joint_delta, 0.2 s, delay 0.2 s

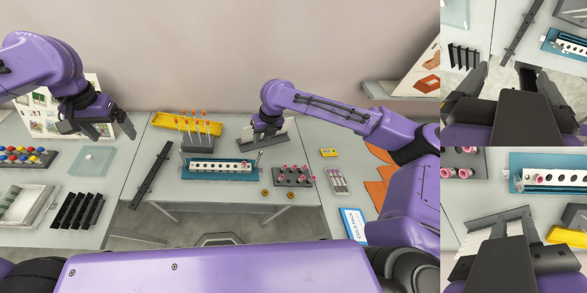R joints 92 50 88 109 -54 -108 -94, 478 -176 153, 0 0 -100, -13 99 0, 31. L joints 152 64 45 118 -27 -111 81, 415 283 291, 0 0 -100, 0 -100 0, 94. Torso joints 804. Base. Head -3 56. Camera 121 -3 648, 56 -3 -83, -5 -100 0

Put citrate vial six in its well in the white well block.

R520653474537497506661500 L502500500501501499502500 B500500500 E500500
